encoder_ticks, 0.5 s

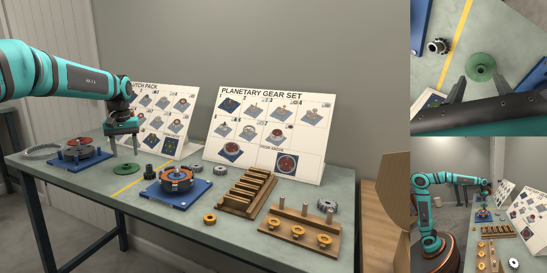R joints -21 8 95 -2 76 -19, 697 231 67, 2 -3 -100, -64 77 -3, 58. Camera 104 -405 406, 83 45 -32, 47 -88 -1
1814,2137,3130,2028,2916,1836,58

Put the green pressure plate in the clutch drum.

1815,2146,3140,2046,2902,1841,58
